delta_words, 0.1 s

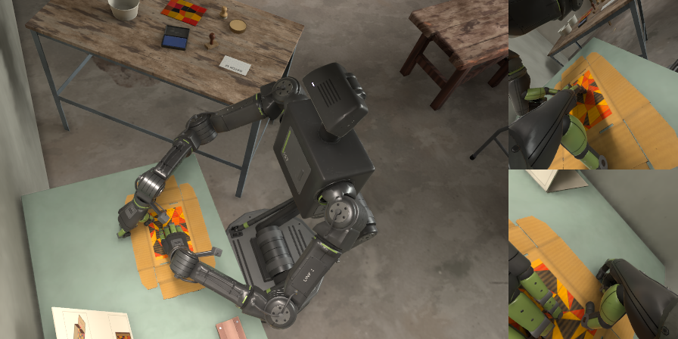R -177 1366 611, 17 98 10, -82 20 -54, 30, tips 16 18 107, 15 82 109, 7 43 75, -10 40 66, -21 39 59. L -39 1375 543, -2 100 1, 31 2 -95, 96, tips 15 37 105, 21 -130 107, 5 -131 107, -13 -131 105, -31 -125 84. Base. Camera 1371, 13 83 54, 99 -15 0

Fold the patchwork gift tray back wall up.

R right 2 up 5 tipaway 0 close 15t500500500i502488498m500500500r500500501l500500500 L right 1 down 16 near 6 tipnear 4 ccw 1 tipright 2t497499501i500500500m494520510r500500500l500500500 B500500500
